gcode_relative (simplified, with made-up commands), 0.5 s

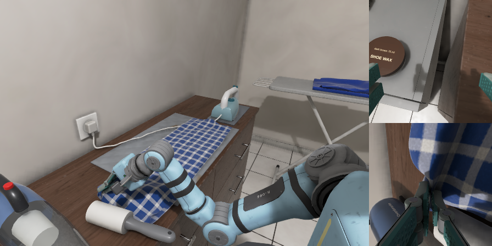R 588 -200 67, 75 1 -66, -66 4 -75, 3. L 557 211 130, 68 0 -73, 0 -100 0, 120. Camera 229 183 512, 27 -86 -43, -95 -31 2

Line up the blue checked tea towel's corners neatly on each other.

T1 G91 G1 X-16.3 Y-7.2 Z24.4 A0.0 B-7.2 C-0.2 S0.0
